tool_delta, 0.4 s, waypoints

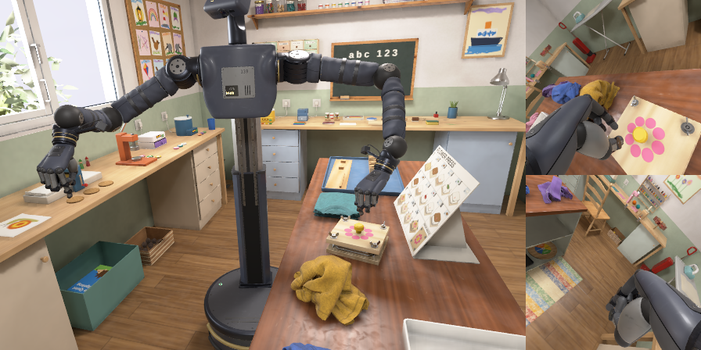R -557 334 847, -1 100 0, -3 0 -100, 0, tips 21 44 80, 17 48 125, 6 43 74, -10 40 66, -22 39 60. L 308 483 966, 0 100 0, 85 -1 53, 4, tips 15 -33 124, 16 -60 126, 6 -44 74, -10 -40 66, -21 -39 60. Base. Camera 629, -2 34 94, 100 5 0

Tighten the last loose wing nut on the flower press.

R499500501500500500500t500500500i500500500m500500500r500499501l500500500 L501499499500500500501t500500500i500500500m500500500r500501499l500500500 B500500455
